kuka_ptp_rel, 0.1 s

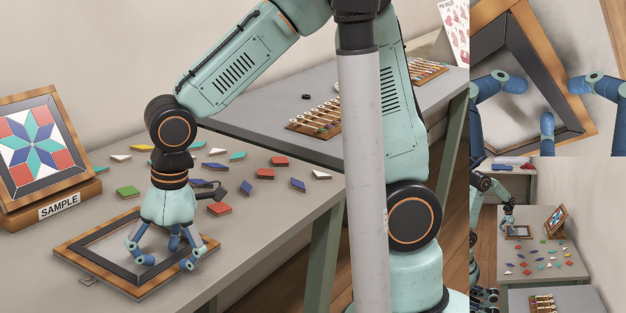R joints -45 2 124 -12 47 -68, 253 250 15, 0 0 -100, -50 87 0, 49, tips 0 -33 134, 28 16 133, -28 16 133. Torso joints 123. Base. Camera -327 895 597, 53 -75 -40, -80 -59 5

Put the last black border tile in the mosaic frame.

PTP_REL {A1 -0.09, A2 -0.43, A3 -0.25, A4 0.11, A5 0.67, A6 -0.08}
GRIP(50.0)
